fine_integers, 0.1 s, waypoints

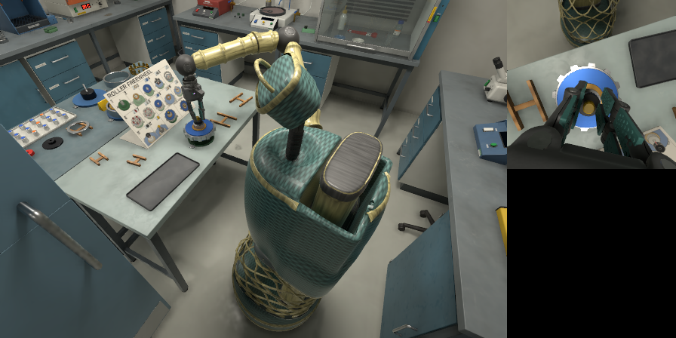R 607 -114 148, -18 9 -98, 44 90 0, 27. Base. Camera -163 536 837, 38 -56 -74, -82 -57 2
60715,-11449,14797,-6635,-28648,-746,2691,0,0,0

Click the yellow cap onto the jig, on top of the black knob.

60714,-11440,14825,-6677,-28674,-752,2912,0,2,0
